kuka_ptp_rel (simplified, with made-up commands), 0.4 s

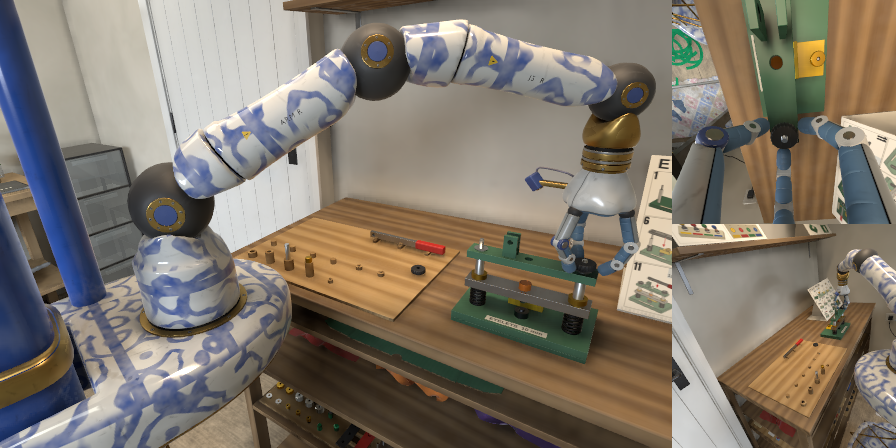R joints 29 55 -21 54 19 74 -24, 542 -378 154, 1 1 -100, 92 -40 0, 38, tips 0 -27 146, 24 13 147, -23 13 147. Torso joints 534. Base. Camera -104 -559 464, 59 72 -38, 76 -65 -6

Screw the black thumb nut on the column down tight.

PTP_REL {A1 -0.01, A2 0.22, A3 -0.03, A4 -0.12, A5 0.08, A6 -0.08, A7 0.00}
GRIP(37.9)
